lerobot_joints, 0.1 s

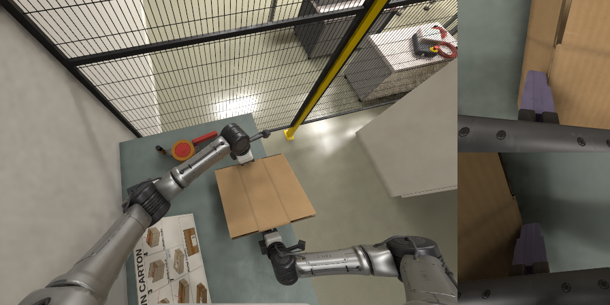R joints 21 44 -105 119 -26 -72 5, 197 -148 948, 56 14 -82, -79 -20 -58, 0. L joints 36 4 -56 78 46 -83 -21, 469 -77 1045, -7 -33 -94, -96 -24 15, 0. Torso joints 634. Base. Head 0 69. Camera 216 0 1758, 36 0 -93, 0 -100 0
{"right_j1.pos": 20.6, "right_j2.pos": 43.6, "right_j3.pos": -104.9, "right_j4.pos": 118.7, "right_j5.pos": -26.5, "right_j6.pos": -72.4, "right_j7.pos": 5.0, "right_grip.pos": 0, "left_j1.pos": 35.9, "left_j2.pos": 3.9, "left_j3.pos": -56.4, "left_j4.pos": 78.4, "left_j5.pos": 46.0, "left_j6.pos": -83.2, "left_j7.pos": -20.9, "left_grip.pos": 0, "t1.pos": 634.3, "forward.pos": 0.0, "left.pos": 0.0, "turn_left.pos": 0.0, "pan.pos": 0.0, "tilt.pos": 68.7}

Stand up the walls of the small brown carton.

{"right_j1.pos": 19.0, "right_j2.pos": 42.0, "right_j3.pos": -105.3, "right_j4.pos": 113.1, "right_j5.pos": -28.6, "right_j6.pos": -69.3, "right_j7.pos": 7.9, "right_grip.pos": 0, "left_j1.pos": 36.3, "left_j2.pos": 3.7, "left_j3.pos": -56.3, "left_j4.pos": 77.5, "left_j5.pos": 46.2, "left_j6.pos": -82.9, "left_j7.pos": -21.5, "left_grip.pos": 0, "t1.pos": 635.1, "forward.pos": 0.0, "left.pos": -0.1, "turn_left.pos": 0.0, "pan.pos": -0.1, "tilt.pos": 68.7}
